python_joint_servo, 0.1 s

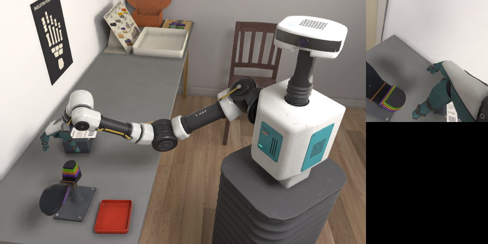R joints 52 25 73 2 -90 24, 607 -485 213, 0 0 -100, 79 -61 0, 96, tips 15 -12 123, 23 106 124, 6 106 125, -10 40 66, -22 39 60. Torso joints 331. Base. Camera 688 455 979, -43 -67 -60, -85 53 2
arm.servo_j([0.909, 0.442, 1.282, 0.042, -1.578, 0.414])
arm.gripper.move(0.096)
arm.move_thumb(0.015, -0.012, 0.123)
arm.move_index(0.023, 0.106, 0.124)
arm.move_middle(0.006, 0.106, 0.125)
arm.move_ring(-0.010, 0.040, 0.066)
arm.move_little(-0.022, 0.039, 0.060)
torso.move(0.331)
base.move(0.000, 0.000, 0.000)

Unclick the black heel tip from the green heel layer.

arm.servo_j([0.908, 0.442, 1.288, 0.042, -1.583, 0.415])
arm.move_little(-0.021, 0.039, 0.060)
